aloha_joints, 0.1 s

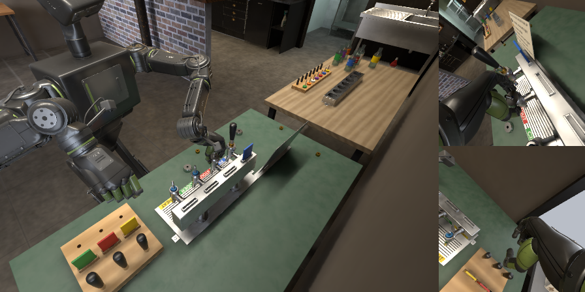R joints 95 64 -69 114 -106 88 -131, 481 -282 1138, 1 1 -100, 100 -2 1, 15, tips 17 26 106, 17 68 108, 6 43 74, -10 41 66, -22 39 59. L joints 96 6 -105 74 78 -107 143, 526 69 971, -1 -1 -100, -22 -98 1, 38, tips 15 -20 125, 24 -73 126, 6 -73 126, -10 -40 66, -21 -39 60. Torso joints 442. Base. Camera 817 -446 1590, -34 64 -69, 87 49 3
[1.668, 0.099, -1.827, 1.299, 1.364, -1.876, 2.501, 0.40, 0.015, -0.020, 0.125, 0.024, -0.073, 0.126, 0.006, -0.073, 0.126, -0.010, -0.040, 0.066, -0.021, -0.039, 0.060, 1.652, 1.126, -1.204, 1.997, -1.857, 1.531, -2.290, 0.15, 0.017, 0.026, 0.106, 0.017, 0.068, 0.108, 0.006, 0.043, 0.074, -0.010, 0.041, 0.066, -0.022, 0.039, 0.059, 0.442, 0.000, 0.000, 0.000]

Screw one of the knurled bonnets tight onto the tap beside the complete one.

[1.681, 0.081, -1.850, 1.263, 1.413, -1.881, 2.544, 0.35, 0.015, -0.019, 0.124, 0.024, -0.067, 0.126, 0.006, -0.070, 0.126, -0.010, -0.040, 0.066, -0.021, -0.039, 0.059, 1.654, 1.125, -1.203, 1.998, -1.855, 1.534, -2.288, 0.16, 0.017, 0.025, 0.107, 0.017, 0.068, 0.108, 0.006, 0.044, 0.073, -0.010, 0.041, 0.066, -0.022, 0.039, 0.059, 0.441, 0.000, 0.000, 0.000]
